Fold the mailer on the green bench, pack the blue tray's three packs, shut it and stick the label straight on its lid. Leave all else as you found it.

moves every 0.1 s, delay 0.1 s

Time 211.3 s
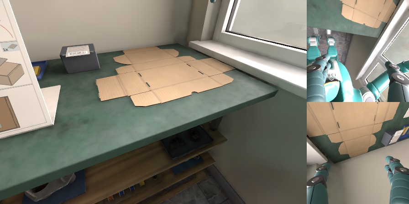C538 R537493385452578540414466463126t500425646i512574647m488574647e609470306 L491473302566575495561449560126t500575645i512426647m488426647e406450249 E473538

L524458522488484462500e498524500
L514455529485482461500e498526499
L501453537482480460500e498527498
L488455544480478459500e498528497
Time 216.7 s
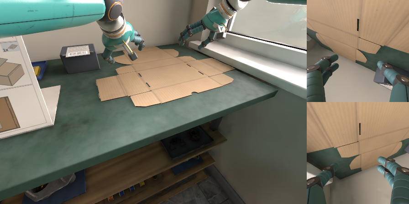C538 R543537400452578540414466462093t500445645i512555647m488555647e598490307 L477536371497565576416539463093t500556645i512446647m488446647e445494259 E473538

R502518500 L498517500
R503534499 L497532501
R502533498499500500500 L498531500
R501517497 L500516497
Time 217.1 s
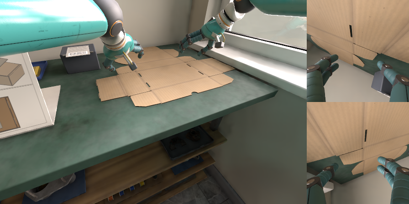C538 R544546400452578540414466462093t500444645i512555647m488555647e596494306 L476544371497565576416539463093t500556645i512446647m488446647e448496259 E473538

R500507483 L500507482499501500500
R499506467500500499500 L500505466496501499500
R499506457500500498500t500499500 L498504457495501499500e461520481
R498506455 L498504455495500499500t500504500e463517480
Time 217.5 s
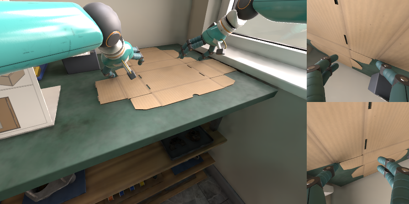C538 R544548392453578541413468462093t500445645i512555647m488555647e602496302 L476546362498567574415538464090t500553646i512446647m488446647e442501255 E473538

R498505454499499500500 L498504455495500499500t500505500
R498505454498499500500 L499504455495501498500t500506500
R498505454498500499500t500499501 L499504454495501498500t500507500
R497505454498500499500 L498504454494500498500t500508499
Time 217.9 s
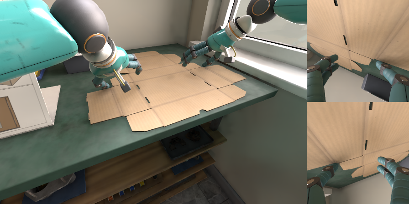C538 R543548373455579542413471460093t500444645i512555647m488555647e616494293 L476546344500571571414536463090t500552646i512446647m488446647e428507247 E473538

R497505453 L498504454494500498500t500508499
R498506453498499500500 L499504454495500498500t500508499
R498506454499499500500 L499504454495500499500t500508499
R499506455498500500500 L499504456494501499500
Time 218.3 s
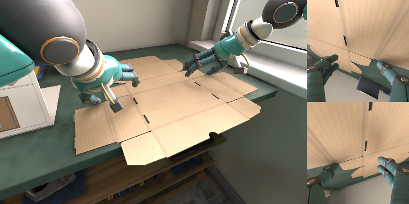C538 R542549355457579543412474459094t500443646i512555647m488555647e625491285 L476546325501575566414535462092t500555646i512446647m488446647e420512238 E473538

R502506463 L501504464t500507499
R505505474 L504503475
R504499488 L504498488
R501492498t500501499 L502491498t500506499i500498500m500498500
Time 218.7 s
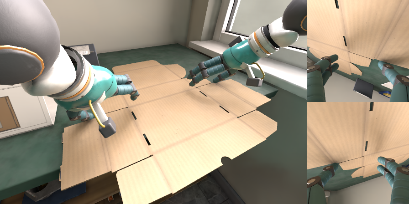C538 R543549342457580543412475459093t500444646i512555647m488555647e630489279 L477546312502577563414533462095t500558645i512446647m488446647e416515232 E473538

R498485508491498505500 L511490501501503501500
R497482513485495509500e496484513 L525495498502508504500t500498501
R497483517481494512500e490499514 L534500495503511507500t500495501
R495486518478493513500e484513516 L536501495504512508500
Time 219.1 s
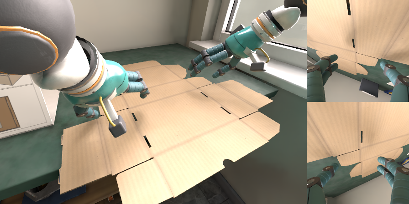C538 R542543345449581528417462460093t500445645i512555647m488555647e630483282 L484544311503577564410530469100t500561645i512444647m488444647e418514235 E473538

R493488519477492514500 L537501494504513507500
R492492518477491515500 L537501494503513507500
R491497518479491516500 L538501494503512508500t500499500
R491501518482493519500 L538501495504512508500e522493516
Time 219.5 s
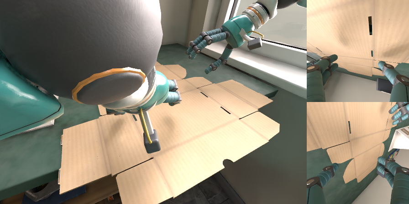C538 R539537352430572495433433469093t500445645i512555647m488555647e620491290 L500544309507573568403521488097t500558645i512444647m488444647e426513241 E473538

R490504517485495519500 L536501495504512507500
R490506516487495518500 L532501495503512507500
R490506513489496516500 L527501495502510506500
R494504508494498509500 L516500498
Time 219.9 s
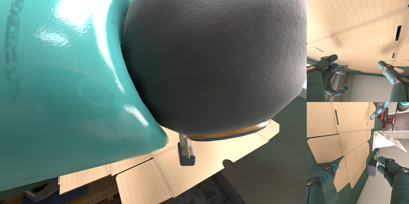C538 R534537359415546475458411480093t500445645i512555647m488555647e602500300 L515544307511571570401509506096t500557645i512444647m488444647e435511247 E473538

hold
R501501500
L500501499
R501501501 L501503500
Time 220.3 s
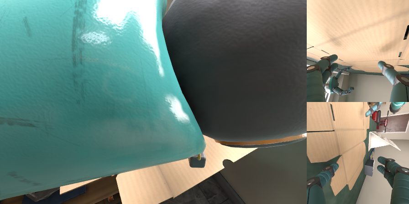C538 R533538360413540473463409483093t500445645i512555647m488555647e595501304 L517544307511571570401508508096t500557645i512444647m488444647e438510248 E473538

R503503504 L505512502
R505504506 L508520503
L506522501
R501501501 L502517500501500500500
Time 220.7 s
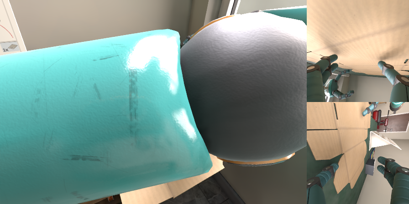C538 R535539362413541473463409483093t500445645i512555647m488555647e593500305 L520550307511571570401508508096t500558645i512444647m488444647e440512247 E473538

L499513498507500503500
R500502501499500500500 L499513498512500506500
L500512497514500508500t500498501
R497500500 L500512498513500508500
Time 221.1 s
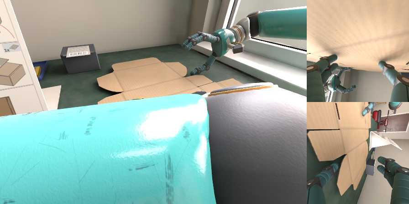C538 R535539362413541473463409484093t500445645i512555647m488555647e592500305 L520550307508560580400502509098t500559645i512444646m488444647e442514246 E473538

R485499494 L499511500508500506500
R472499488 L498511501t500497501
R465500486 Lt500496501
R468500487e504508493 L498511502497500503500
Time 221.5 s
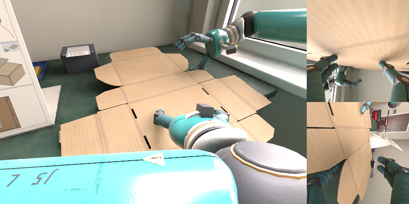C538 R527539358413541473462409483093t500445645i512555647m488555647e594503303 L521550307507550586400498509098t500559645i512444646m488444647e443516245 E473538

R482500492 L497511503490500500500
R495498498 L497511504484500497500t500495501
R500491500t500500501 L497512504481500496500
R502484497503498501500t500501501 L497512503482500495500e495493504
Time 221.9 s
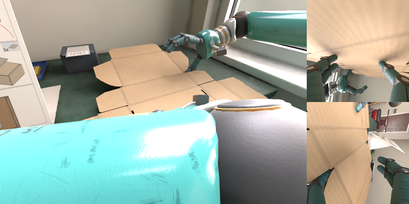C538 R520539354413541473462409484094t500443645i512555647m488555647e595505301 L520550307509561579400503509098t500559646i512444646m488444647e442515246 E473538

R506478490511492504500 L498513502488500496500t500495500
R509476482520485507500t500504501 Lt500495500i500499500
R512478477524481508500t500505501
R515482474525480509500t500506501 Lt500494501
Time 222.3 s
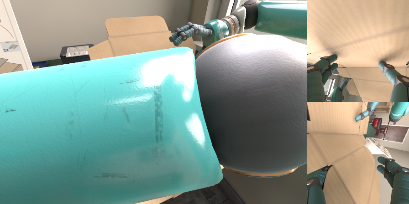C538 R523530348414540468473412461096t500442645i512555647m488555647e600504299 L520550308510569571400506508098t500559645i512444647m488444647e442512248 E473538

R518489471526482510500
R518496469526484511500t500506501
R518503470525486511500 Lt500493502
R517509471524487510500t500506501e521507475
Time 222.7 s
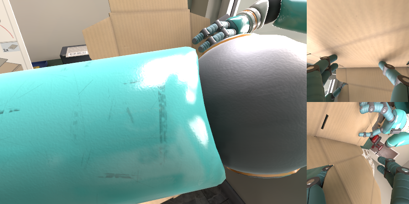C538 R531527336416540463500431427094t500443645i512555647m488555647e609506291 L520550308509569571400505508098t500559645i512444647m488444647e442512248 E473538

R516514473522488509500
R515517474520488508500 Lt500493502
R514518477518490507500 Lt500493502i500500501
R513519479515492506500t500505500
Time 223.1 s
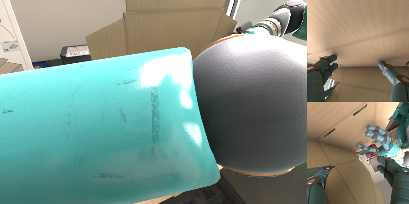C538 R538532325417540462521460411093t500445646i512555647m488555647e616510281 L520550308510569571400507507097t500558645i512443646m488444647e441513248 E473538

R512519481513493505500 Li500501501
R511519483511494504500 Lt500493501
R510521485509494504500t500503500
R509520487507495503500 Lt500492501i500501500
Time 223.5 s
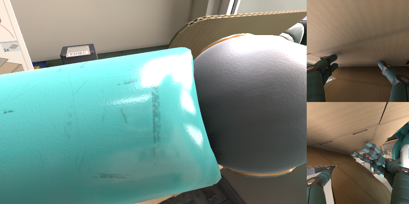C538 R542538317417540462533481407091t500446645i512555647m488555647e620513272 L520550308510569571400507507097t500558646i512443647m488444647e441513248 E473538

R506514492504497501500
Rt500505501
L500513499
Li500502501
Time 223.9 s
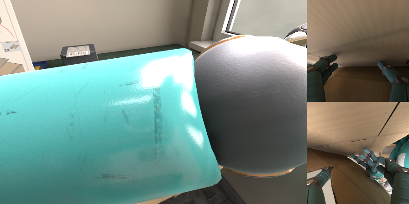C538 R544541315416540463537491407096t500442645i512555647m488555647e620515268 L520550308510569571400506507097t500557646i512443646m488444647e442513248 E473538

R500505501495501497500t500508501 Li500503501
R494494510489504495500t500509501
R488483521482507492500
R482476530478509490500t500506501e490484535
R479475535476511489500t500502501e486482538
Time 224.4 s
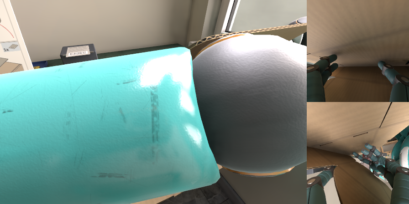C538 R541537319417540462531478408089t500448646i512555647m488555647e619514273 L520550308510569571400507507097t500558646i512443647m488444647e441513248 E473538

R477481539477511490500t500497500e479485539
R482487541480510490500t500495499 L500509499t500495501i500501501m500498500
R509492542486508490500t500495499 L500494499
R535492539492507488500 L499480499497500496500t500491500i500506500m500504499
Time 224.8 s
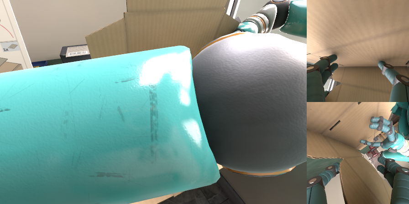C538 R533529335417540461513445417090t500448646i512555647m488555647e610507289 L520550308510570571400507507097t500558646i512443647m488444647e441512248 E473538

R541491527493509483500 L498474499497497486500t500489499i500510499m500510499
R531489511492512479500 L496481494495494477500t500492499i500510499m500511499
R517488489493514475500e531468489 L494487491493493473500t500495500i500511500m500512500
R505488472495514473500e537464482 L495488489493493472500t500497500i500512500m500513500
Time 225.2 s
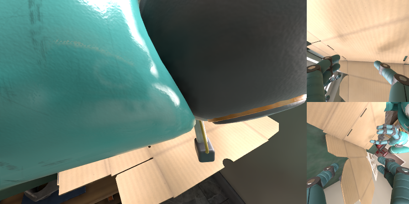C538 R547525346423554466488436425092t500445645i512555647m488555647e612496295 L519542306520571568403525502078t500546645i512452646m488451646e436513245 E473538

R496491465496514473500 L496490485493493472500t500496500i500512500m500512500
R490497468497515473500 L495494482493492472500t500495500i500505500m500505500
R482504473501516473500 L494495481494492473500t500493500i500504500m500504500
R475515476504516474500 L495498479494493473500t500496500
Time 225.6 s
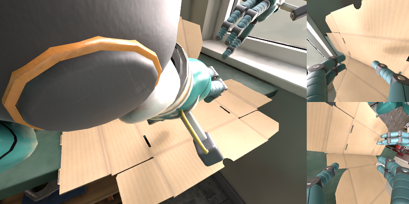C538 R547521334446581477447446435092t500445645i512555647m488555647e625480289 L517537300541565564422561488061t500542646i512464647m488464646e428522233 E473538

R469526477505515474500 L495500476497495473500t500495500
R465534477505515474500 L496502472501498473500t500494499i500505499m500505499
R460541477506515474500 L496504463505501473500t500485497i500512498m500512498
R461544480506514477500 L498505455509502474500t500499500i500500501m500500501
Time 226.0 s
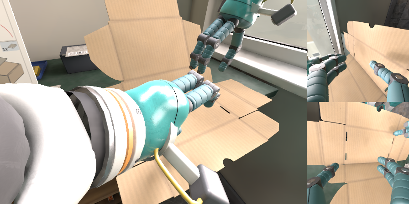C538 R536532324479597493418478447092t500445645i512555647m488555647e616479299 L516536290560547565453586480053t500536645i512466646m488466646e423533210 E473538

R476541488504509486500 L502508450509503477500i500497501
R493535496 L507515453508502482500i500494501m500494501
R501528499 L510531468505501490500
R502521500 L510542482t500502500
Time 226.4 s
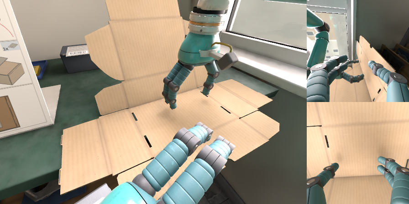C538 R526548319500600501409501458092t500445645i512555647m488555647e599492306 L516539270572518567483598492050t500534645i512467647m488467647e420536180 E473538

R501512500 L505529493t500501500
R501512500
Ri500500501
Ri500500501 L500500502
